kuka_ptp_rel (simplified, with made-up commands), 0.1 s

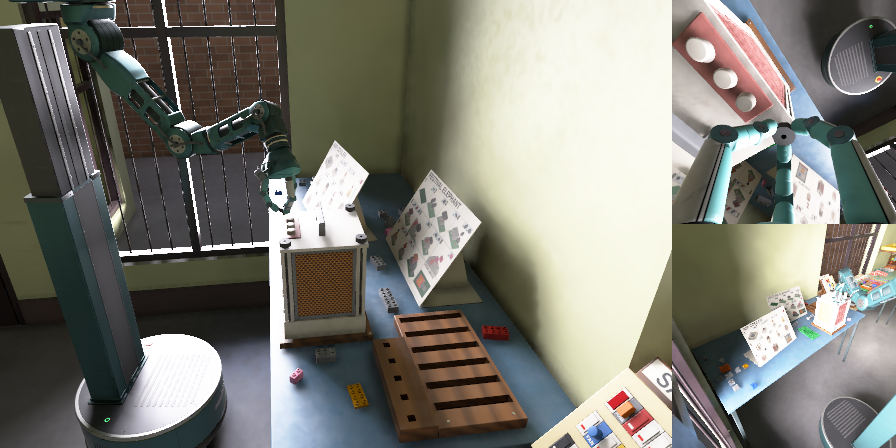R joints 16 36 80 -24 -85 -145, 579 -191 1063, 0 0 -100, -55 83 1, 21, tips 0 -18 151, 16 9 152, -17 10 152. Torso joints 828. Base. Camera 740 -1306 1565, -2 90 -44, 100 2 -1

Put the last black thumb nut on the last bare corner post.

PTP_REL {A1 -0.20, A2 -0.10, A3 0.14, A4 -0.10, A5 -0.11, A6 0.14}
GRIP(5.9)
